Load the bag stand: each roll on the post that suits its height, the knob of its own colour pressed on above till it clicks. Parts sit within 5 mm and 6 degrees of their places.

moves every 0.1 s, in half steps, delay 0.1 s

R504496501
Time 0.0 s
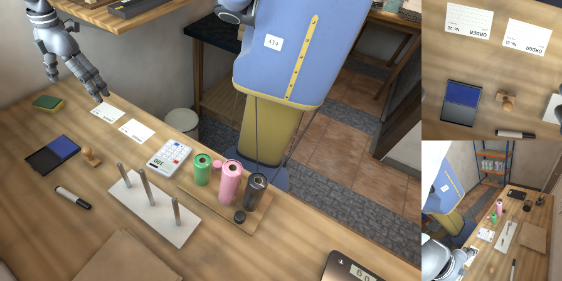C550 R403610394500600500592500460152t500408677i515590678m485590678e508488379

B500502500
B501507501
B502514502
B504521502
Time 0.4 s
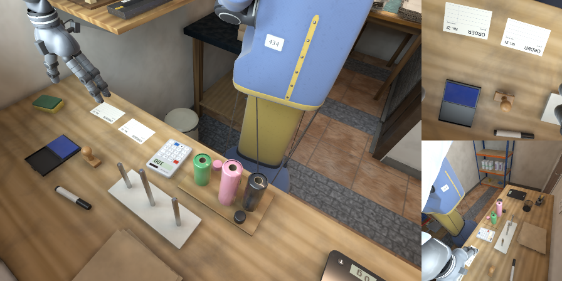C550 R405610393501600500592499460152t500408677i515590678m485590678e509488379

B505528503
B506534504
B507540505
B508547506
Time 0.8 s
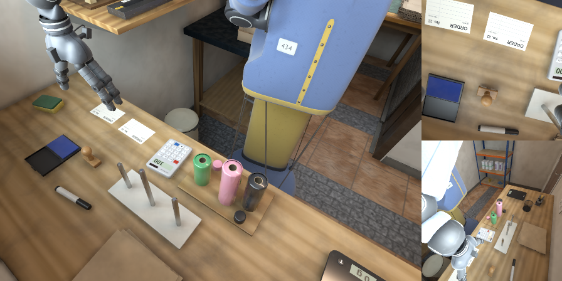C550 R416610384501600501592500461152t500408677i515590678m485590678e520488372

B509553507
B509557507
B510561507
B511565508
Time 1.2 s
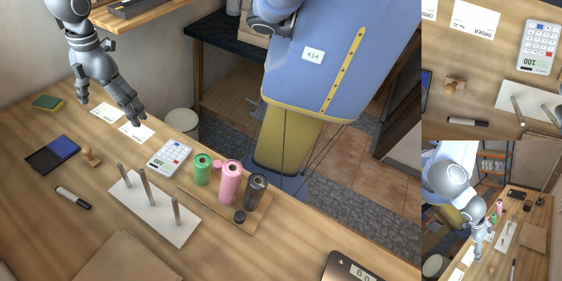C550 R437610368501600501593500463152t500408677i515590678m485590678e540488359

B511568508
R502498501 B512571509
B512573509
B512574509
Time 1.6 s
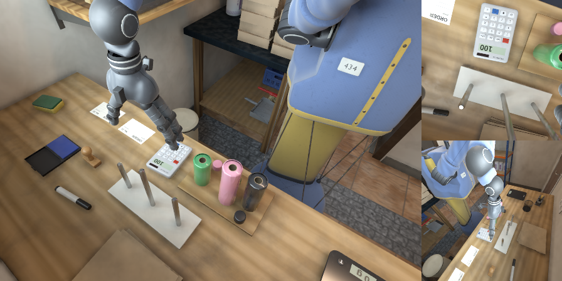C550 R464610349501600501594500465152t500408677i515590678m485590678e567488342

B512575509
B512574509
B512573509
B512572509
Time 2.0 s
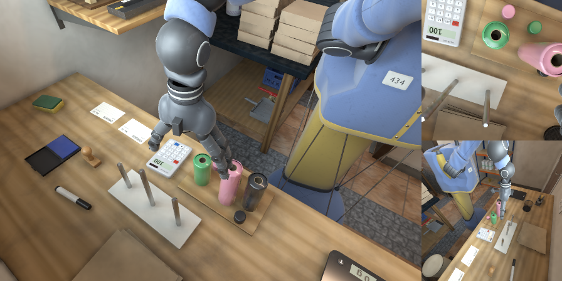C550 R494610329500600501595500468152t500408677i515590678m485590678e596488324

B512569509
B511565508
B510562507
B509558507
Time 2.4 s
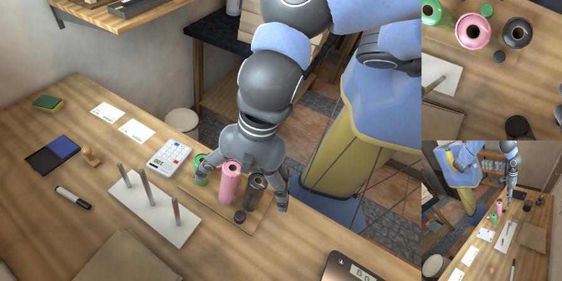C550 R522610311500600501595500470152t500408677i515590678m485590678e624488308

B509553507
B508547506
B507543505
B506535504
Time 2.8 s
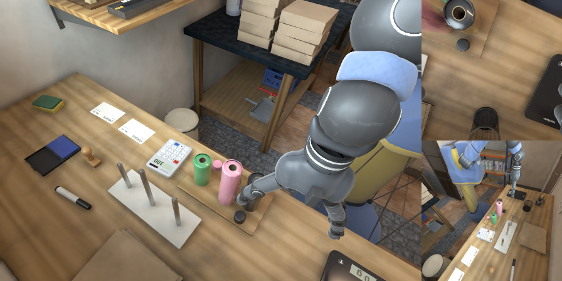C550 R543610297500600501596500472152t500408677i515590678m485590678e647488297

B505529503
B504522503
B503515502
B501507501
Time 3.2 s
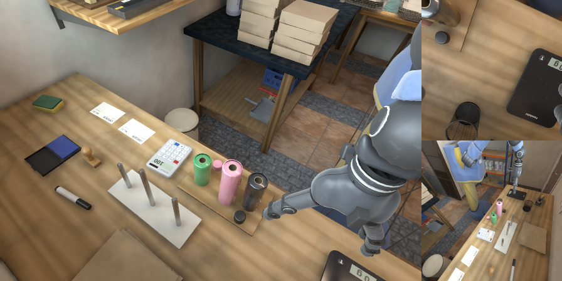C550 R555610291500600501596500473152t500408677i515590678m485590678e659488290

hold
hold
hold
hold
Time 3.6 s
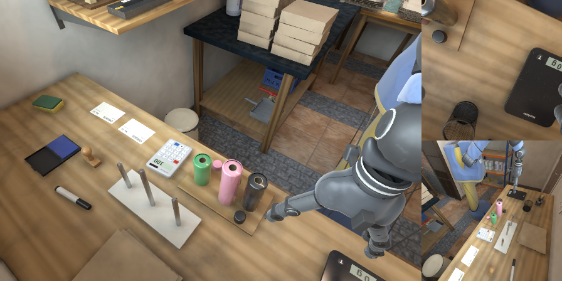C550 R555611291501600500596499473152t500408677i515590678m485590678e661488289

hold
R504496501e488488511
Re480464533
R501498504e474448550
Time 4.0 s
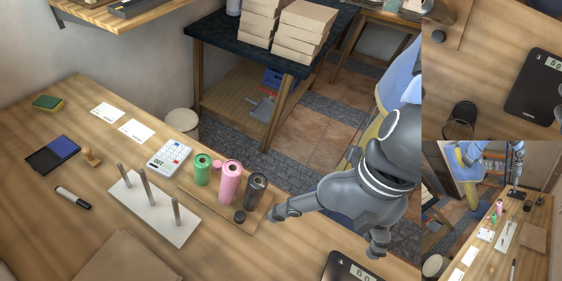C550 R556610290500600501596500473152t500408677i515590678m485590678e661487290

Re474444555
Re471446558
Re469450557
Re467454558
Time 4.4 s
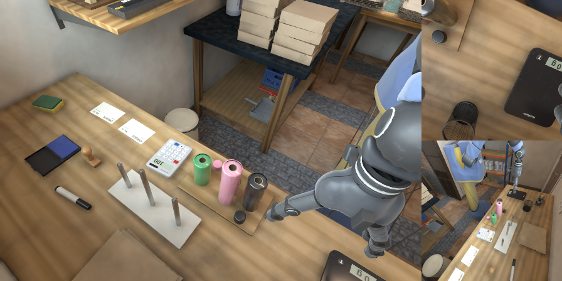C550 R555610291501600500596499473152t500408677i515590678m485590678e657475302

Re464454560
Re461460558
Re458462559
Re455466561
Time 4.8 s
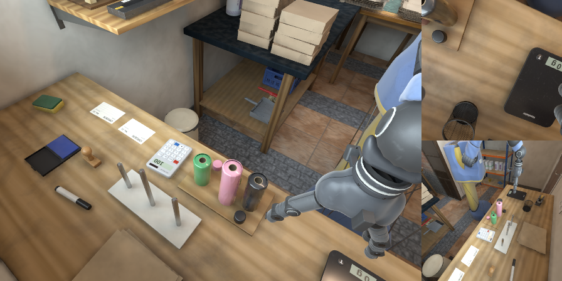C550 R555610290501600500596499473152t500408677i515590678m485590678e651465315

Re453468562
Re451472561
R504496501e447476560
Re445480561
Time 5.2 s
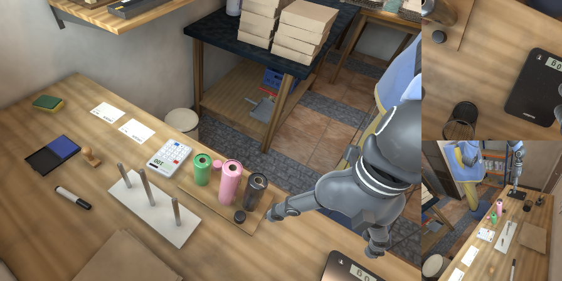C550 R555610291501600500596500473152t500408677i515590678m485590678e641455332

Re450486552
hold
hold
R504498499
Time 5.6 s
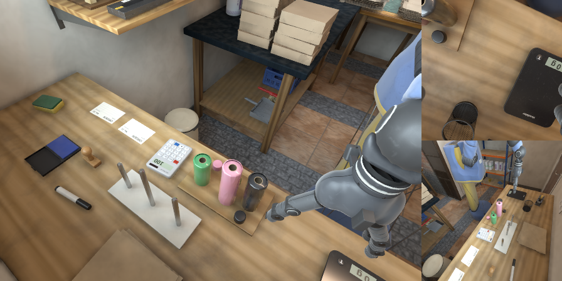C550 R555610291501600500596500473152t500408677i515590678m485590678e635453340

hold
hold
R493500519497492503500t500504500i500496500m500496500e503506486
R486502535494484506500t500512500i500488500m500488500e518508472
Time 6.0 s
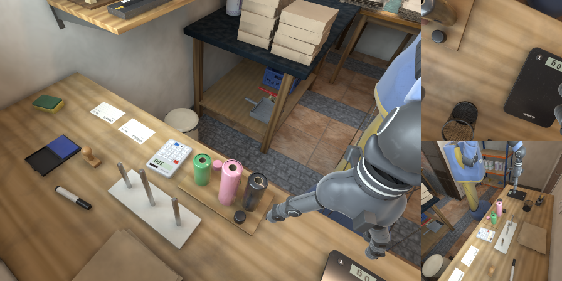C550 R555610290500600500596500473152t500408677i515590678m485590678e636453340

R482504545492478512500e531512460
R479504548490474518500t500510499i500490499m500490499e538516452
R479504548493470521500t500507499i500489499m500489499e540522446
R479502541496470522500t500507500i500489500m500489500e532520456
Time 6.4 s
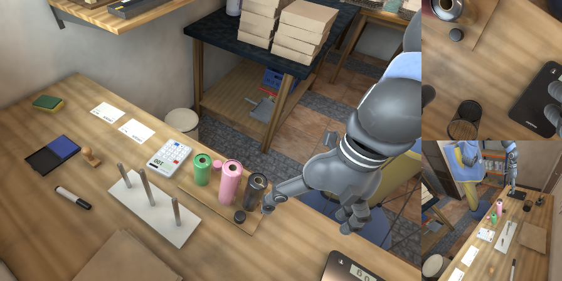C550 R550612299491599493599508490131t500422677i515576678m485576678e643455333

R479500537500470523500t500506500i500488500m500488500
R479498535505472523500t500507500i500487500m500487500
R481496531508474524500t500507500i500488500m500488500
R482494528510476525500t500508500i500488500m500488500
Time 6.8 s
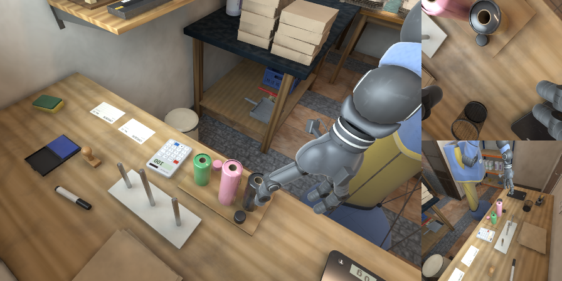C550 R545612307477597491596524512107t500431677i515560678m485560678e651457326

R485494524513476524500t500508500i500488500m500488500
R483492524517476523500t500509500i500489500m500489500
R483494524520476522500t500510500i500495500m500495500e534530452
R486496523522478521500t500510500i500497500m500497500e529530455
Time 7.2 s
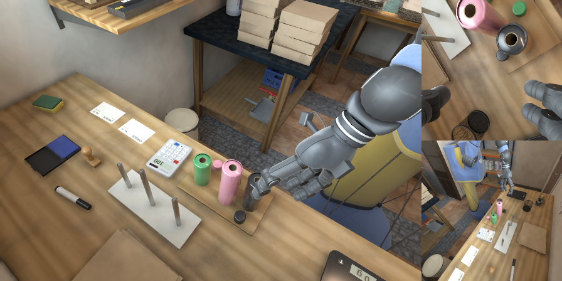C550 R540612312463593495587537532084t500441677i515547678m485547678e659462319

R484496522525480519500t500509500e522522467
R486496523528480518500t500502500i500497500m500497500e512516479
R486496523528482516500t500512499i500488499m500488499e505510487
R486496523529482514500t500501500i500499500m500499500e498510487
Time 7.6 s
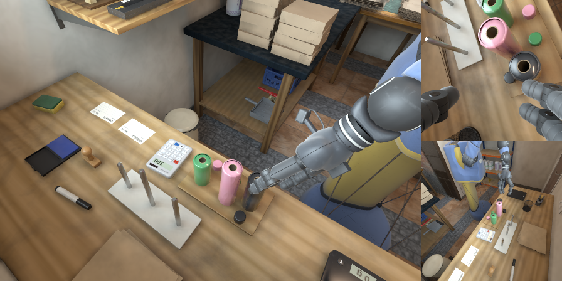C550 R536611316451587504576540552072t500449677i515544678m485544678e664466313

R485498520530484512500t500512498i500494499m500494499e493514483
R485498520532484511500t500499500i500505500m500505500e491518478
R483498519533486509500e495528465
R482500521533486507500i500505501m500505501e493532459
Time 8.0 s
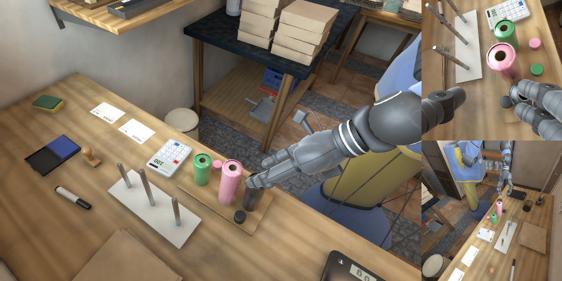C550 R532611321443581516565533568061t500457676i515541677m485541677e664467311

R481500523536488506500e493540453
R479500522535488504500e499550442
R478500522535490502500e506568428
R477500524534492499500e501570430
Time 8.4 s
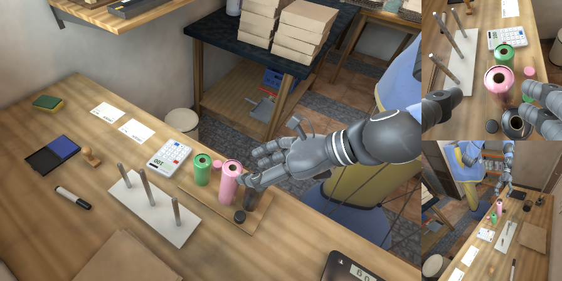C550 R527612326439573530557516580068t500454676i515544678m485544678e665474302

R480498521526494499500
R483498519520496498500
R493498514
R500498506504500501500
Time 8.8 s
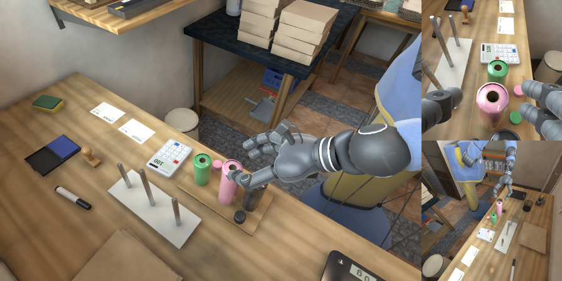C550 R522612330438568540554500584068t500454676i515544678m485544678e665484292

hold
hold
hold
hold
